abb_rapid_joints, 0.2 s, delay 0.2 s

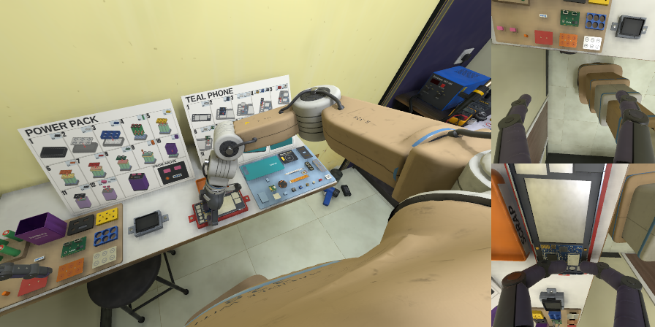R joints 74 17 -102 84 -54 -8 -19, 390 -72 23, 4 31 -95, -99 14 1, 17, tips 0 -17 130, 0 17 131. L joints 132 44 -128 124 -67 19 -105, 329 309 235, 0 0 -100, 0 -100 0, 126, tips 0 75 146, 0 -74 147. Torso joints 553. Base. Head -30 50. Camera 85 -38 618, 55 -33 -77, -51 -86 0
T_ROB_R: MoveAbsJ [74.4,16.9,-101.8,83.9,-54.2,-8.3,-18.7], vmax, fine, tool0;
T_ROB_R: g_MoveTo 16.6;
T_ROB_R: Set_thumb [0.0,-16.6,129.9];
T_ROB_R: Set_index [0.0,16.6,130.6];
T_ROB_L: MoveAbsJ [131.7,43.5,-128.5,124.5,-67.3,19.1,-105.1], vmax, fine, tool0;
T_ROB_L: g_MoveTo 126.1;
T_ROB_L: Set_thumb [0.0,74.6,146.0];
T_ROB_L: Set_index [0.0,-74.0,146.6];
Set_torso [552.8];
Set_base [0.0,0.0,0.0];
Set_head [-30.5,49.8];

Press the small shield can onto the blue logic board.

T_ROB_R: MoveAbsJ [74.2,16.3,-102.0,83.7,-54.2,-9.0,-18.5], vmax, fine, tool0;
T_ROB_R: g_MoveTo 7.4;
T_ROB_R: Set_thumb [0.0,-12.1,128.9];
T_ROB_R: Set_index [0.0,9.1,129.2];
Set_base [0.0,-0.1,0.0];
